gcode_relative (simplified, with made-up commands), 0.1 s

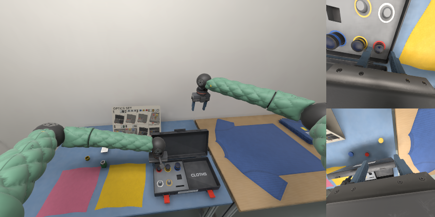R 880 -232 353, 0 0 -100, 12 -99 0, 69. L 608 44 78, 1 0 -100, -10 99 0, 48. Base. Camera 157 0 835, 83 2 -56, 2 -100 0

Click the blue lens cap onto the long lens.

T2 G91 G1 X-0.2 Y8.2 Z3.7 A-0.3 B-0.3 C-3.6 S47.7
